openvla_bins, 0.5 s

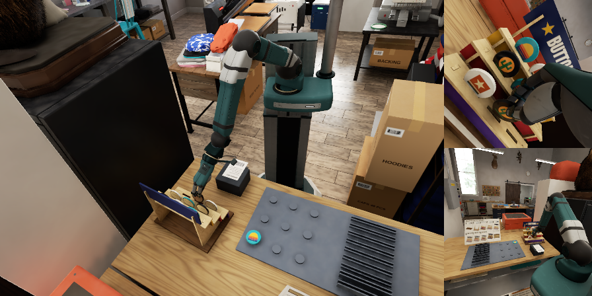R -93 182 1074, -22 75 62, -47 47 -74, 3, tips 15 37 124, 23 55 126, 6 55 126. Base. Camera 1845, -13 -72 -68

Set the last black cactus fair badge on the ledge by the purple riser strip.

130 129 132 126 128 129 0 128 128 128 128 128 128 128 128 128 128 128 128
